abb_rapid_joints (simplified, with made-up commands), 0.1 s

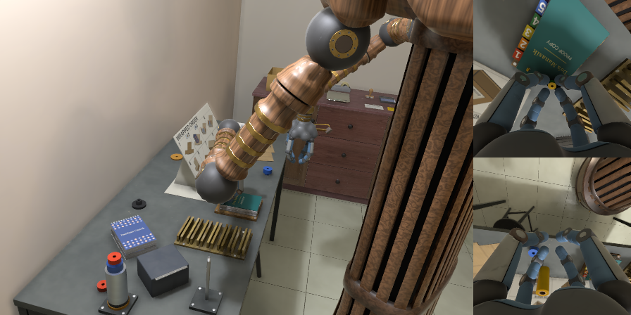R joints 58 83 -133 115 61 -55 -16, 496 -305 131, 0 0 -100, 8 100 0, 28, tips 0 -24 179, 24 0 178, 0 24 179, -24 0 179. L joints 45 31 -94 93 31 -91 73, 551 63 51, -1 0 -100, -92 -38 0, 22, tips 0 21 178, 21 0 179, -1 -21 179, -21 0 179. Torso joints 581. Base. Camera -338 946 878, 61 -64 -46, -69 -72 7
T_ROB_R: MoveAbsJ [57.9,82.9,-133.5,114.8,60.7,-55.2,-16.3], v10, fine, tool0;
T_ROB_R: g_MoveTo 27.8;
T_ROB_R: Set_thumb [0.0,-23.9,179.3];
T_ROB_R: Set_index [23.7,0.1,178.4];
T_ROB_R: Set_middle [0.0,23.5,178.6];
T_ROB_R: Set_ring [-23.9,0.0,179.0];
T_ROB_L: MoveAbsJ [44.6,31.0,-94.3,93.4,31.0,-90.7,73.3], v10, fine, tool0;
T_ROB_L: g_MoveTo 22.5;
T_ROB_L: Set_thumb [0.0,21.0,178.5];
T_ROB_L: Set_index [21.0,0.1,178.7];
T_ROB_L: Set_middle [-0.5,-21.0,178.7];
T_ROB_L: Set_ring [-21.4,0.1,178.9];
Set_torso [580.7];
Set_base [0.0,0.0,0.0];

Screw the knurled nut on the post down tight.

T_ROB_R: MoveAbsJ [57.9,83.0,-133.4,114.9,60.8,-55.3,-16.3], v10, fine, tool0;
T_ROB_R: g_MoveTo 27.5;
T_ROB_R: Set_thumb [0.0,-23.7,179.2];
T_ROB_R: Set_index [24.0,0.1,178.6];
T_ROB_R: Set_middle [0.0,23.9,178.7];
T_ROB_R: Set_ring [-24.2,0.0,178.5];
T_ROB_L: MoveAbsJ [44.5,24.8,-88.0,93.4,24.5,-94.1,93.5], v300, fine, tool0;
T_ROB_L: g_MoveTo 21.2;
T_ROB_L: Set_thumb [0.0,20.0,178.5];
T_ROB_L: Set_index [20.8,0.1,179.0];
T_ROB_L: Set_middle [0.5,-20.0,178.7];
T_ROB_L: Set_ring [-19.4,0.1,178.9];
Set_torso [579.7];
Set_base [0.0,-0.1,0.0];
